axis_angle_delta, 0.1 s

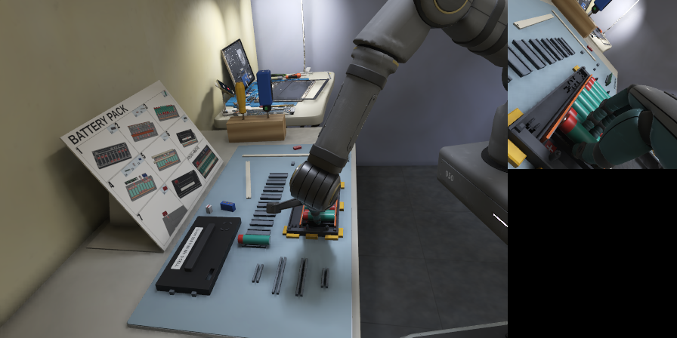R 436 -63 34, -7 -23 -97, -25 -94 24, 14, tips 12 26 105, 17 52 105, 4 53 105. Base. Camera 554 582 481, 0 -89 -45, -99 6 -12

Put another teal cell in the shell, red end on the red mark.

position: 0.0 0.0 0.0; gripper: 0.0; thumb: 0.1 0.0 0.0; index: 0.0 0.1 0.0; middle: -0.1 0.0 0.0
base: 0.0 0.0 0.0
